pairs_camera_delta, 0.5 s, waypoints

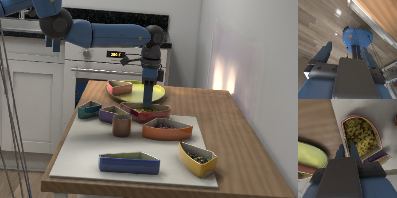R -5 11 1667, -8 96 27, -1 27 -96, 22. L -379 -207 1953, -8 96 27, 43 27 -86, 94. Base. Camera 505, 8 -96 -27

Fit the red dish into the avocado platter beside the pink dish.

R: position x=-1 y=+10 z=+3 rotation rx=+0.1 ry=+0.0 rz=-0.1 grip=-9 | L: position x=+0 y=+0 z=+0 | base forward=+0 left=+1 turn_left=+0.0
